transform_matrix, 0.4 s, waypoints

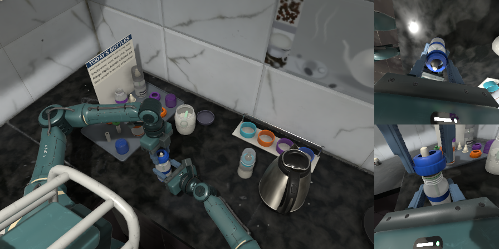R 435 233 69, -1 96 -26, 100 1 0, 53. L 437 234 135, -2 -11 -99, 99 16 -3, 50. Base. Camera 88 -248 998, 45 45 -77, 69 -72 -2
right matrix: -0.001 1.000 -0.007 0.435 0.262 0.007 0.965 0.233 0.965 -0.001 -0.262 0.069; gripper: 0.053
left matrix: -0.159 0.987 -0.017 0.437 0.982 0.156 -0.110 0.234 -0.106 -0.035 -0.994 0.135; gripper: 0.050
base: 0.000 0.000 0.000

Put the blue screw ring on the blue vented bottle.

right matrix: 0.000 1.000 -0.005 0.435 0.262 0.005 0.965 0.233 0.965 -0.001 -0.262 0.069; gripper: 0.046
left matrix: -0.161 0.987 -0.027 0.436 0.977 0.155 -0.148 0.231 -0.142 -0.050 -0.989 0.130; gripper: 0.042
